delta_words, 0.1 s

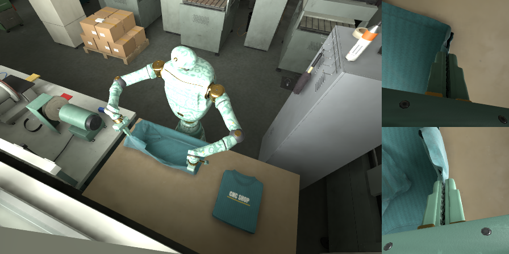R -419 1066 699, 34 90 -27, -38 -14 -91, 2. L 39 1186 492, 1 100 0, -37 1 -93, 2. Base. Camera 1283, 2 81 58, 100 -2 0

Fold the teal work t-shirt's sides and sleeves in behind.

R right 8 down 2 away 21 tipnear 2 tipleft 1 close 1 L right 5 away 9 tipnear 3 tipleft 1 close 2 B500500500
